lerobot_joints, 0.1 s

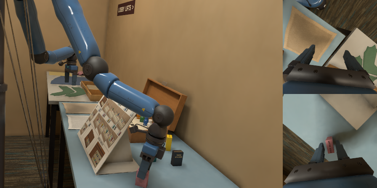R joints 71 28 48 -2 -87 -12, 224 -654 874, -10 16 -98, 86 52 0, 38. L joints 28 18 85 0 -102 -28, 490 430 981, 0 0 -100, 0 100 0, 94. Torso joints 845. Base. Camera -420 -1286 1344, 67 72 -20, 74 -66 11
{"right_j1.pos": 70.8, "right_j2.pos": 28.2, "right_j3.pos": 47.8, "right_j4.pos": -2.3, "right_j5.pos": -86.7, "right_j6.pos": -11.6, "right_grip.pos": 40, "left_j1.pos": 27.6, "left_j2.pos": 17.5, "left_j3.pos": 84.6, "left_j4.pos": 0.0, "left_j5.pos": -102.2, "left_j6.pos": -27.6, "left_grip.pos": 100, "t1.pos": 845.0, "forward.pos": 0.0, "left.pos": 0.0, "turn_left.pos": 0.0}

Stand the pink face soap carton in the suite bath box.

{"right_j1.pos": 70.8, "right_j2.pos": 28.1, "right_j3.pos": 48.0, "right_j4.pos": -2.3, "right_j5.pos": -86.8, "right_j6.pos": -11.6, "right_grip.pos": 36, "left_j1.pos": 27.6, "left_j2.pos": 17.5, "left_j3.pos": 84.6, "left_j4.pos": 0.0, "left_j5.pos": -102.2, "left_j6.pos": -27.6, "left_grip.pos": 100, "t1.pos": 845.0, "forward.pos": 0.1, "left.pos": -0.2, "turn_left.pos": 0.0}
